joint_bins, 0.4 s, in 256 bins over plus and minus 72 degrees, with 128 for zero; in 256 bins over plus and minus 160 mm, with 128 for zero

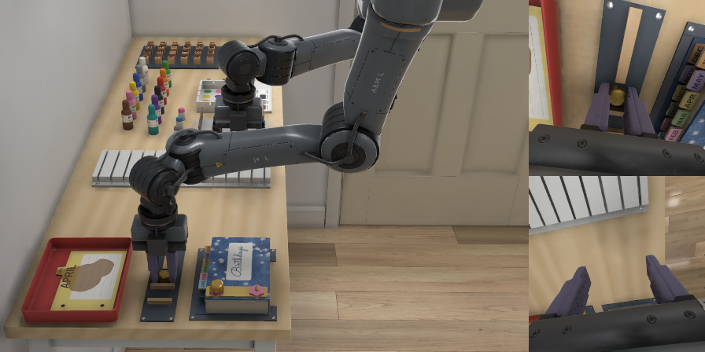R joints -11 11 -37 114 15 -99 -67, 296 -84 123, 0 1 -100, -100 0 0, 75. L joints 5 -11 -7 76 51 -77 48, 427 181 17, 0 0 -100, -100 -1 0, 22. Torso joints 679. Base. Camera 232 1183 872, 1 -84 -54, -100 -1 1

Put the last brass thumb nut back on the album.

128 128 128 128 128 128 128 205 127 145 104 146 148 104 128 0 128 128 128 128
